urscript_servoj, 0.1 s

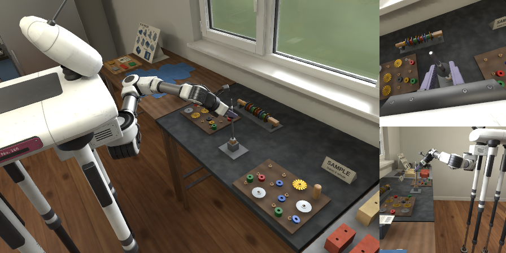R joints -69 98 78 134 119 76 -71, 734 6 219, 71 1 -71, 1 -100 0, 32. Torso joints 685. Base. Camera 167 -838 902, 31 75 -58, 88 -47 -13
servoj([-1.1993, 1.7108, 1.3698, 2.3379, 2.0688, 1.3283, -1.2475])
rq_move(181)
set_torso([0.685])
set_base([0.000, 0.000, 0.0000])

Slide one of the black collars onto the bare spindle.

servoj([-1.1947, 1.6446, 1.4977, 2.3647, 2.2153, 1.3022, -1.2911])
rq_move(192)
set_base([0.000, 0.000, -0.0001])
